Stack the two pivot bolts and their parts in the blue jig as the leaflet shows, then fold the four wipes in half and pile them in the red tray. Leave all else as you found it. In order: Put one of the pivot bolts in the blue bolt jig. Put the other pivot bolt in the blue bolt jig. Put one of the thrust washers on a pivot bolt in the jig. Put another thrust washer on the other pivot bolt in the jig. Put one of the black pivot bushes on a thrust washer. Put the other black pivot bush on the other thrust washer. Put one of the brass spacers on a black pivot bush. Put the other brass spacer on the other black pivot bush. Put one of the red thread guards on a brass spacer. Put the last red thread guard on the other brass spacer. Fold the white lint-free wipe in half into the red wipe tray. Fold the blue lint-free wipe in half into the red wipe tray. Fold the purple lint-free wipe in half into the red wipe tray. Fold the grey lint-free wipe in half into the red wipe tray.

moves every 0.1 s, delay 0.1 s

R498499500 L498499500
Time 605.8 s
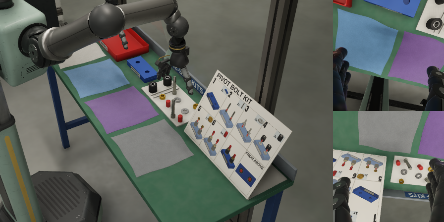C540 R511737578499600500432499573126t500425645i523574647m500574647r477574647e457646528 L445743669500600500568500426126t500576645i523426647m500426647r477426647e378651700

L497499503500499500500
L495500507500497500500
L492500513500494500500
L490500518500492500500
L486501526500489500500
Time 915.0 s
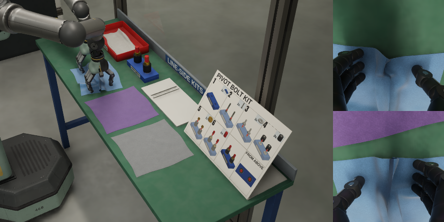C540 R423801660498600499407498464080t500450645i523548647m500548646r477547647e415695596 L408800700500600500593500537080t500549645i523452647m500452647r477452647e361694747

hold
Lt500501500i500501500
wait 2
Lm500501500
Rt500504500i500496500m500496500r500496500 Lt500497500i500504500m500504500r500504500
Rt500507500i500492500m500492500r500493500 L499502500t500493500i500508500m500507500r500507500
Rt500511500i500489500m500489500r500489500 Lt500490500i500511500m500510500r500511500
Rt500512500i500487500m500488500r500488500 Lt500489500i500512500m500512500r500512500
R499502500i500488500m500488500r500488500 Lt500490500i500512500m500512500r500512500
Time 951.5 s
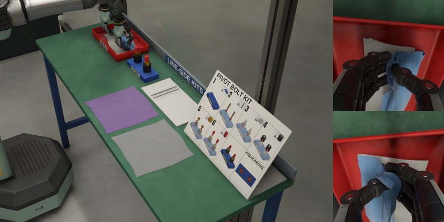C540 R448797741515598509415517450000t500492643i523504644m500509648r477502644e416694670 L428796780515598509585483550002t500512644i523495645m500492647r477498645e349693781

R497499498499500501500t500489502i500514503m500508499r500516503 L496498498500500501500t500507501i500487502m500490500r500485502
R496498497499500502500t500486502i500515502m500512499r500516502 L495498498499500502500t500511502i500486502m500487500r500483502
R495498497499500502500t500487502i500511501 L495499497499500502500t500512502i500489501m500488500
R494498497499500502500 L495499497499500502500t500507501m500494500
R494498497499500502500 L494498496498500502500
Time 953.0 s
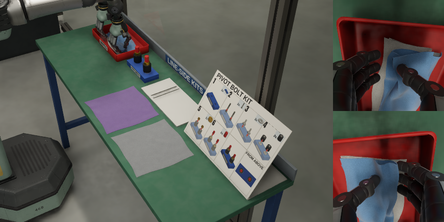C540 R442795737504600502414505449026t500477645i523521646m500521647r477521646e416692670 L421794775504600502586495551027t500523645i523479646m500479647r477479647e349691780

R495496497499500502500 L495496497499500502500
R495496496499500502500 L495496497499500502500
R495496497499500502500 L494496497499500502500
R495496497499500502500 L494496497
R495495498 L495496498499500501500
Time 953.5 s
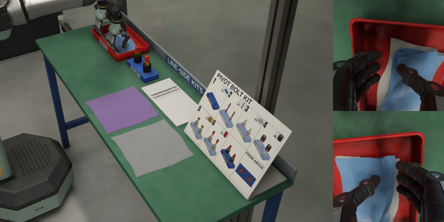C540 R440793736500600500414501449026t500477645i523521646m500521647r477521646e415691671 L419792774501600500586499551027t500523645i523479646m500479647r477479647e349690780

R495495498 L495495498
R496495497 L496494498
R496495497 L495494498
R496495497 L495495497
R496495497 L496495497
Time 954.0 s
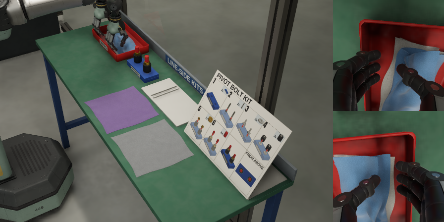C540 R438791735500600500414500449026t500477645i523521646m500521647r477521646e416690669 L417790773500600500586500551027t500523645i523479646m500479647r477479647e348689781

R496494497 L496495498
R496494498 L495495498
R496495498 L495495498
R496495498 L496495498
R496495498 L497495498
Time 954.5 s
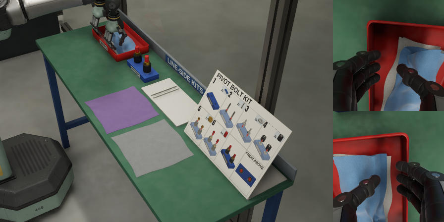C540 R436789734500600500414500449026t500477645i523521646m500521647r477521646e417688667 L415788772500600500586500551027t500523645i523479646m500479647r477479647e347687783

L498496498
R498498499 L498497499
hold
hold
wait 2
R499498499 L499499500501500499500
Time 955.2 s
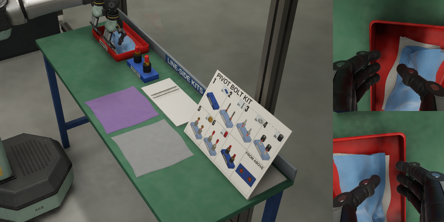C540 R436788733500600500414500449026t500477645i523521646m500521647r477521646e417687667 L415787772500600500586500551027t500523645i523479646m500479647r477479647e347686784

R499497499 L501500501
R499496499 L502500502501500498500
R499496499 L503500502501500498500
R499496499 L503499502501500497500e502499497
R499496499 L503500502502500497500
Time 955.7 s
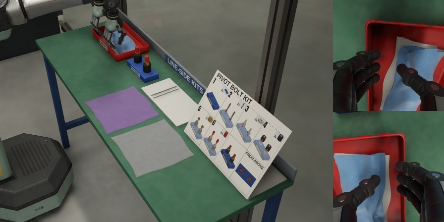C540 R436787733500600500414500449026t500477645i523521646m500521647r477521646e417687666 L416787773502600501586498551027t500523645i523479646m500479647r477479647e346686784

R499496499 L503500503502500497500
R499496499 L503500503501500498500
R500495499 L503500503501500498500
R500495499 L503500502502500497500
R499496499 L503500502502500497500
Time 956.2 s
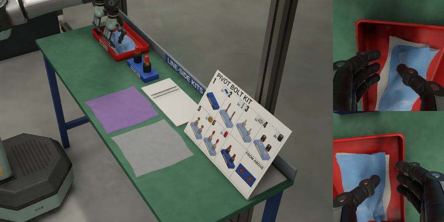C540 R436785733500600500414500449026t500477645i523521646m500521647r477521646e417686666 L418787774506600504586493551027t500523645i523479646m500479647r477479647e346685784

R498496499 L503499502501500497500
R499496499 L503500502501500497500
R500496499 L503501503502500497500
R500496499 L503501502502500498500
R499496499 L503501502501500498500
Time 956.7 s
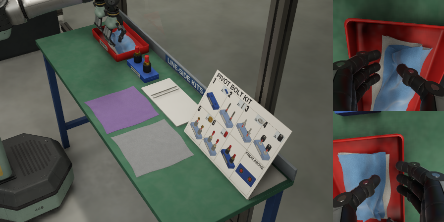C540 R436783733500600500414500449026t500477645i523521646m500521647r477521646e417685665 L421788776512599507585486550027t500523645i523479646m500479647r477479647e346686785

R499495499 L503501502501500498500
R499495499 L503502503501500498500
R499496499 L503502502
R499496499 L503502502
R500495499 L503502502
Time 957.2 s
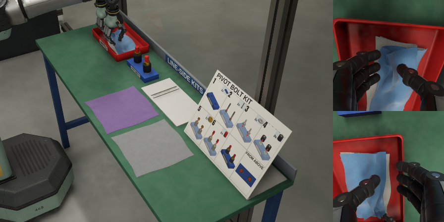C540 R436781733500600500414500449026t500477645i523521646m500521647r477521646e417683665 L423789777515599509585483550027t500523645i523479646m500479647r477479647e346687784

R500495499 L502503501
R499496499 L502504501
R499496499 L502503502
R499496499 L502503501
R499496499 L502503501
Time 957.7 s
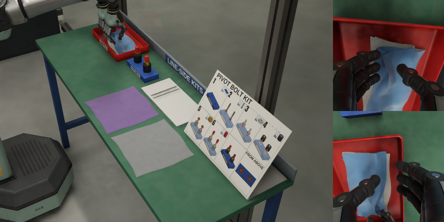C540 R437779732500600500414500449026t500477645i523521646m500521647r477521646e417682665 L426791779515599508585483550027t500523645i523479646m500479647r477479647e347689783

R499496499 L502503502
R499496499 L502503502
R499496499 L502502502
R499496499 L503502502
R500495499 L503501502
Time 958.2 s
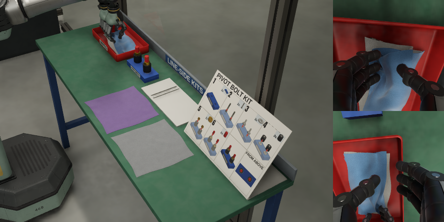C540 R437778732500600500414500449026t500477645i523521646m500521647r477521646e417681664 L427793780515599509585483550027t500523645i523479646m500479647r477479647e349691781

R500495499 L503500502
R500496499 L504499503
R500496499 L504499502
R500496499 L504499502
R500496499 L503499503
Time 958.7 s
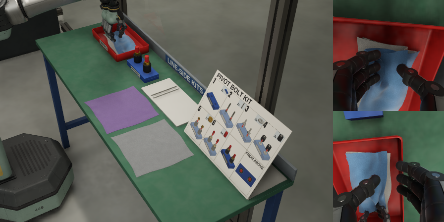C540 R437776732500600500414500449026t500477645i523521646m500521647r477521646e417680664 L430794781515599508585483550027t500523645i523479646m500479647r477479647e350692778

R500496499 L503499503
R500496500 L503499503
R499496500 L503499502
R499496499 L504499502
R500496499 L504499503
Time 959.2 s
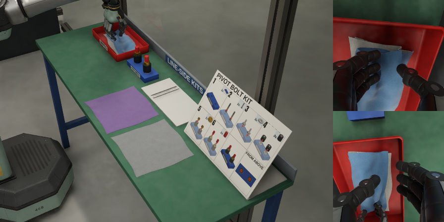C540 R438774732500600500414500449026t500477645i523521646m500521647r477521646e417680664 L433794783515599508585483550027t500523645i523479646m500479647r477479647e352694776

R500496499 L503499502
R500496499e498497504 L503498502
R500496499e497494504 L503498503
R500495500e497495505 L502497502
R500495500e498498503 L501495501
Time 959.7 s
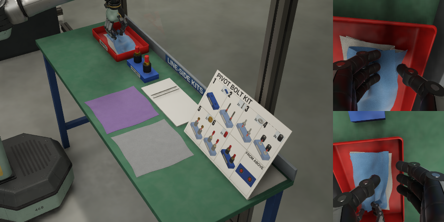C540 R439772732500600500414500449026t500477645i523521646m500521647r477521646e416677664 L436794785515599508585483550027t500523645i523479646m500479647r477479647e354696772

R500496500e498498504 L501494502
R500496499e498497504 L500494501e503508492
R500496499e498497504 L499494500e503505495
R500496499 L498494500e503502495
R499496500 L498493500e502502495
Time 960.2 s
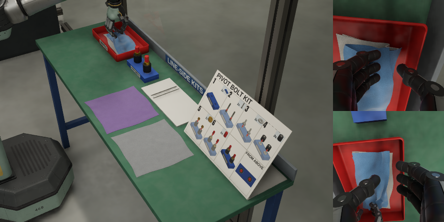C540 R439770732500600500414500449026t500477645i523521646m500521647r477521646e416675664 L437791785515599508585483550027t500523645i523479646m500479647r477479647e355697770

R500496499 L498493500e501502495
R500496499 L498494500
R500496499 L499494500
hold
L498497500
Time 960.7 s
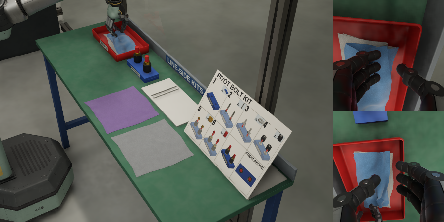C540 R440769732500600500414500449026t500477645i523521646m500521647r477521646e415674664 L438788786515599509585483550027t500523645i523479646m500479647r477479647e355695770

hold
hold
L497499499
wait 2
L496499499
L496500499
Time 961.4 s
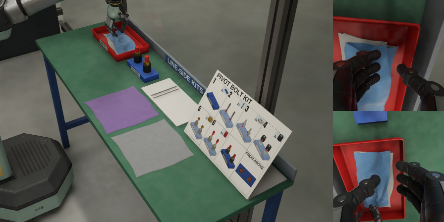C540 R440769731500600500414500449026t500477645i523521646m500521647r477521646e415674664 L438788786515599509585483550027t500523645i523479646m500479647r477479647e355695770

L494501498
L493502498
L491502497
L490503496
L491504496
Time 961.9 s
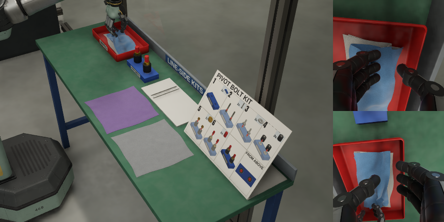C540 R440769731500600500414500449026t500477645i523521646m500521647r477521646e415674664 L435789784515599509585483550027t500523645i523479646m500479647r477479647e353694773

L492505497
L493507497
L495509498
L496508498
L497506499
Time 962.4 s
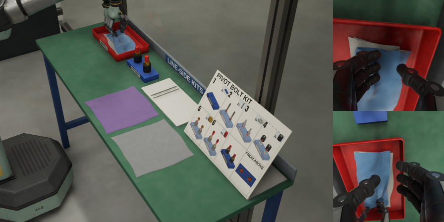C540 R440769731500600500414500449026t500477645i523521646m500521647r477521646e415674664 L433793783515599509585483550027t500523645i523479646m500479647r477479647e352695776

L497504499
L498502499
hold
L498500499
hold
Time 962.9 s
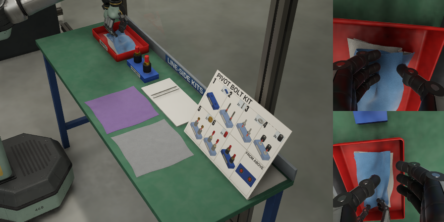C540 R440769732500600500414500449026t500477645i523521646m500521647r477521646e415674664 L432795783515599509585483550026t500523645i523479646m500479647r477479647e352696776

L498499500
hold
L498499500
hold
L498500499
hold
L499500500
L499500500
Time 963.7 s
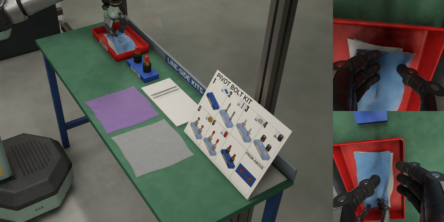C540 R440769732500600500414500449026t500477645i523521646m500521647r477521646e415674664 L432796783515599509585483550026t500523645i523479646m500479647r477479647e352696776

hold
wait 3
L500499501
L501500502
L502500502
L504500503
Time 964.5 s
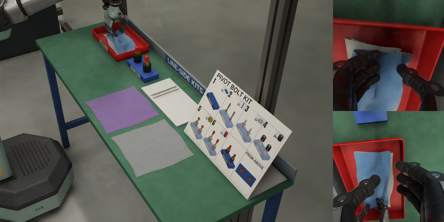C540 R440769732500600500414500449026t500477645i523521646m500521647r477521646e415674664 L433796784515599508585483550026t500523645i523479646m500479647r477479647e352697775

L506499504
L506499503
L504500502
L501500502
L500499501
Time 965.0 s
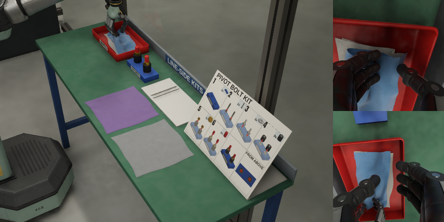C540 R440769731500600500414500449026t500477645i523521646m500521647r477521646e415674664 L437797786515599508585483550027t500523645i523479646m500479647r477479647e355701769

L499499501
hold
hold
hold
hold
L497496499
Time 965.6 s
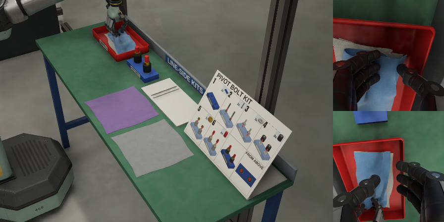C540 R440769731500600500414500449026t500477645i523521646m500521647r477521646e415674664 L438797786515599509585483550027t500523645i523479646m500479647r477479647e356702767

L496493499
L496488499499500501500
L495484499499500502500
L493480497499500503500
L490477494498500503500
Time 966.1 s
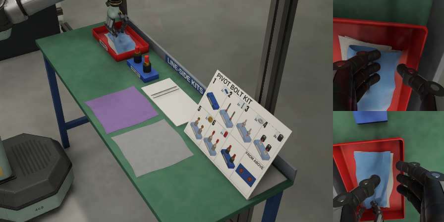C540 R440769732500600500414500449026t500477645i523521646m500521647r477521646e415674664 L437791786513599508585485550027t500523645i523479646m500479647r477479647e356699768

L486477492498500503500
L482479491498500503500
L481481489498500503500
L482481488498500503500
L482481488498500503500
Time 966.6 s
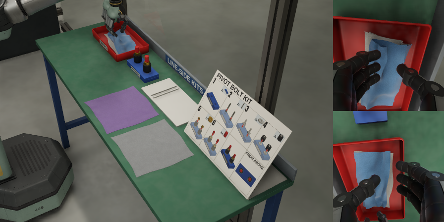C540 R440769732500600500414500449026t500477645i523521646m500521647r477521646e415674664 L430780781508600504586491551027t500523645i523479646m500479647r477479647e352689774

L483481489498500504500
L483481489498499504500
L483482488498500503500e496486503
L485485491499500503500e497486500
L488488493499500502500e499489498
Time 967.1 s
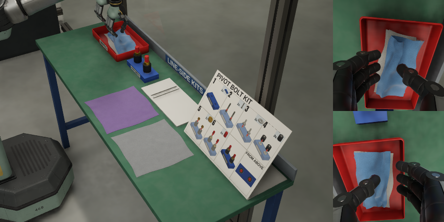C540 R440769731500600500414500449026t500477645i523521646m500521647r477521646e415674664 L422770775502600501586497551027t500523645i523479646m500479647r477479647e348680780

L491491494499500502500
L494494496
hold
L498498499
hold
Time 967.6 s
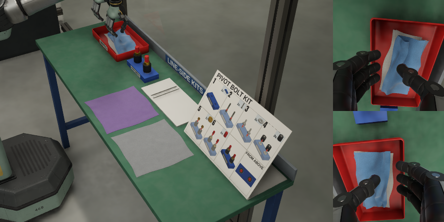C540 R440769731500600500414500449026t500477645i523521646m500521647r477521646e415674664 L419767773500600500586500551027t500523645i523479646m500479647r477479647e347676780

hold
R496498496t500499500i500502500m500502500r500502500 L496499496t500501500i500499501m500498500r500498500
R493498492t500495500i500505500m500505500r500506500 L492499492t500505500i500495501m500495500r500495500
R488498486t500492500i500509500m500508500r500509500 L488499486t500508500i500492500m500492500r500492500e496495504
R484498480t500490500i500509500m500509500r500509500 L484499480t500509500i500491500m500491500r500491500e495490503
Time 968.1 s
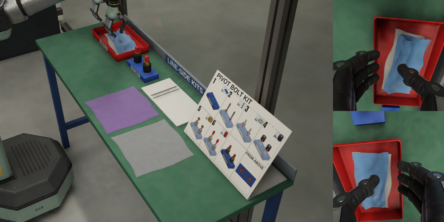C540 R438769729500600500414500449032t500475645i523524646m500524647r477524646e416673662 L417767770500600500586500551032t500525645i523476647m500476647r477476647e346675781

R480498472t500493500 L479499473t500507500
R478499466 L476500466
R478499463 L477500462
R480499463i500501500r500501500 L480500462
R483500461 L482501460
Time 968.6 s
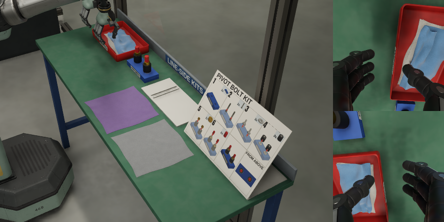C540 R428768713500600500414500449047t500467645i523531647m500532647r477531646e420672645 L406767754500600501586499551047t500533645i523469647m500468647r477468647e343672784

R485501460 L485501460e507495487
R487501458e499500462 L486501458e509490481
R489501458e497500463 L488500458e511494480
R490501459 L489501458e512502481
R491502460 L490502460e512504481
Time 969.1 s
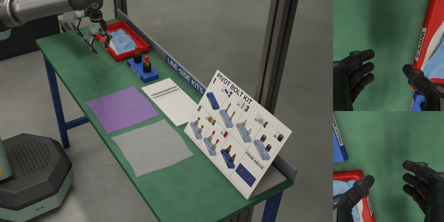C540 R421769690500600500414500449047t500467645i523532647m500532647r477532646e420672623 L399768731500600501586499551048t500533645i523469647m500468647r477468647e346669777

R492501467 L492501466
R493501473 L493501473
R495500482 L495501482
R496500489 L496500489
R497499495 L497499494
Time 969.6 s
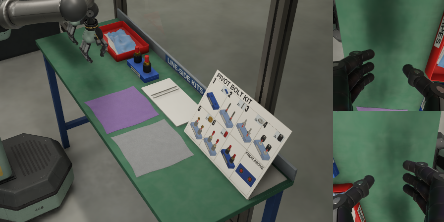C540 R418770675500600500414500449048t500467645i523532647m500532647r477532646e417674607 L396769716500600501586500551048t500533645i523469647m500468647r477468647e351670769

hold
R499499500
hold
hold
B500495500
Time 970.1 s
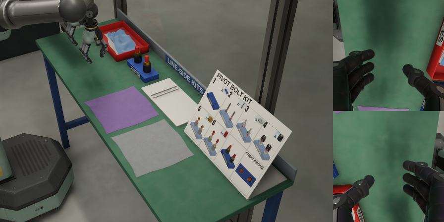C540 R418770675500600500414500449048t500467645i523532647m500532647r477532646e416675605 L396769715500600500586500551048t500533645i523469647m500468647r477468647e352670768

B500487500
L500500499 B500477500
B500468500
B500459500
B499453499
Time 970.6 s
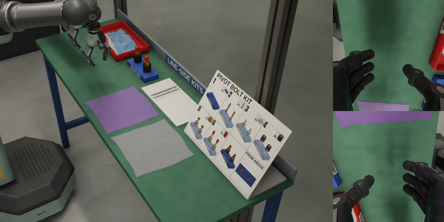C540 R424770665500600500414500449048t500467645i523532647m500532647r477532646e421675597 L402769706500600500586500551048t500533645i523469647m500468647r477468647e357671760

B499447499
B500443500
B500440500
B500438500
B499439500
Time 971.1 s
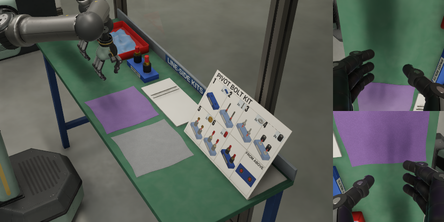C540 R440770639500600500414500449048t500467645i523532647m500532647r477532646e436675572 L418769679500600500586500551048t500533645i523469647m500468647r477468647e372671735

B499439499
B500443499
B500446499
B500452500
B500459500
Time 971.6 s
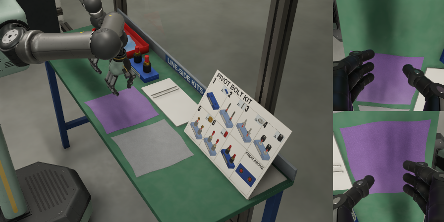C540 R454770614500600500414500450048t500467645i523532647m500532647r477532646e452674545 L432769654500600500586500551048t500533645i523469647m500468647r477468647e388671708

B500467500
B499477500
B499486500
hold
hold
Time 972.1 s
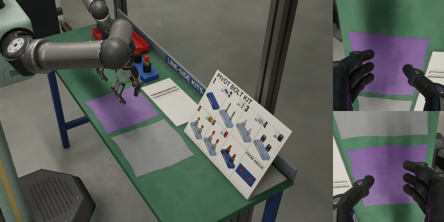C540 R462770600500600500414500450048t500467645i523532647m500532647r477532646e460674531 L441769640500600500586500551048t500533645i523469647m500468647r477468647e396671694

hold
hold
hold
hold
hold
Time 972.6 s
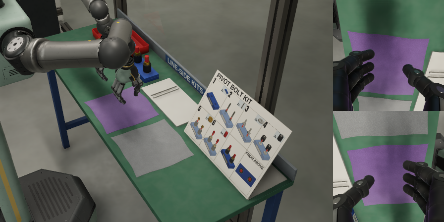C540 R462770600500600500414500450048t500467645i523532647m500532647r477532646e460675531 L440769640500600500586500551048t500533645i523469647m500468647r477468647e396671693

hold
R498499501
R499502500 L499502500
R499505500 L499505500
R499509500 L499509500
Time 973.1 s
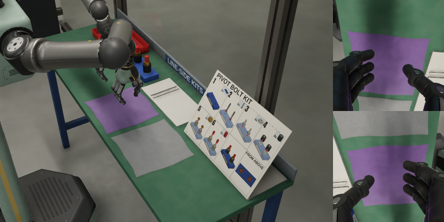C540 R462771600500600500414500450048t500467645i523532647m500532647r477532646e460675531 L440770640500600500586500551048t500533645i523469647m500468647r477468647e397671693

R499512500 L499512500
R499517501 L498517501
R499521501 L498521501
R499523500 L499523500
R499522500500500500500 L499523500
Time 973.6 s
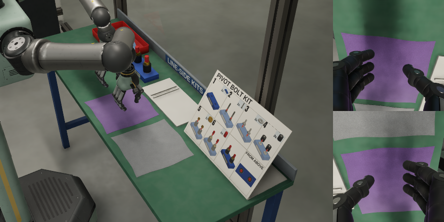C540 R462779600499600500414499450048t500467645i523532647m500532647r477532646e462679532 L440778640500600500586500551048t500533645i523469647m500468647r477468647e398676693

R499522500 L499522500
R499523500 L499523501
R499522500500500500500e503509508 L499523501
R499522501 L499523501
R499519501 L499519500
